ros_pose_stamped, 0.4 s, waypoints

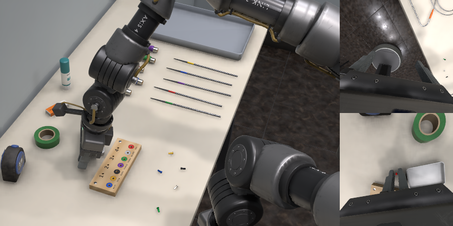R 550 -520 816, 24 -9 -97, -34 -94 0, 12. L 452 -71 936, 0 0 -100, 0 -100 0, 110. Camera 803 334 1788, -36 -64 -67, -90 43 6
right_pose: {position: {x: 0.5503, y: -0.5196, z: 0.8160}, orientation: {x: 0.976, y: -0.174, z: 0.128, w: 0.022}}
right_gripper: {position: 0.0117}
left_pose: {position: {x: 0.4517, y: -0.0712, z: 0.9361}, orientation: {x: -1.000, y: 0.000, z: 0.000, w: 0.000}}
left_gripper: {position: 0.1100}

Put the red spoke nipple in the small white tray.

right_pose: {position: {x: 0.5501, y: -0.5178, z: 0.8217}, orientation: {x: 0.976, y: -0.174, z: 0.128, w: 0.021}}
right_gripper: {position: 0.0000}
left_pose: {position: {x: 0.4517, y: -0.0714, z: 0.9362}, orientation: {x: -1.000, y: 0.000, z: 0.000, w: 0.000}}
